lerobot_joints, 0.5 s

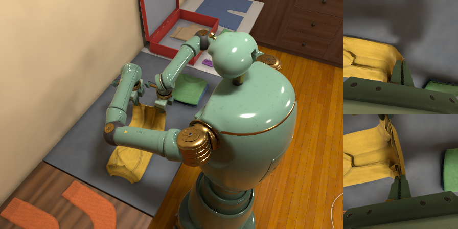R joints 101 5 -98 105 113 -102 110, 405 38 896, 12 -2 -99, 36 -93 6, 3. L joints 81 23 -70 90 113 -120 -56, 533 85 894, 3 -6 -100, 35 -93 7, 3. Torso joints 268. Base. Camera -145 638 1862, 40 -49 -78, -76 -64 1
{"right_j1.pos": 100.9, "right_j2.pos": 5.5, "right_j3.pos": -98.4, "right_j4.pos": 105.0, "right_j5.pos": 113.2, "right_j6.pos": -101.5, "right_j7.pos": 110.3, "right_grip.pos": 3, "left_j1.pos": 80.9, "left_j2.pos": 22.6, "left_j3.pos": -70.5, "left_j4.pos": 89.8, "left_j5.pos": 112.7, "left_j6.pos": -120.3, "left_j7.pos": -55.8, "left_grip.pos": 3, "t1.pos": 268.3, "forward.pos": 0.0, "left.pos": 0.0, "turn_left.pos": 0.0}

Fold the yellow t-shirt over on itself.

{"right_j1.pos": 100.9, "right_j2.pos": 5.3, "right_j3.pos": -98.4, "right_j4.pos": 104.8, "right_j5.pos": 113.3, "right_j6.pos": -101.6, "right_j7.pos": 110.3, "right_grip.pos": 2, "left_j1.pos": 80.8, "left_j2.pos": 22.8, "left_j3.pos": -70.4, "left_j4.pos": 90.0, "left_j5.pos": 112.6, "left_j6.pos": -120.1, "left_j7.pos": -55.9, "left_grip.pos": 2, "t1.pos": 268.4, "forward.pos": -13.7, "left.pos": 35.1, "turn_left.pos": 0.0}
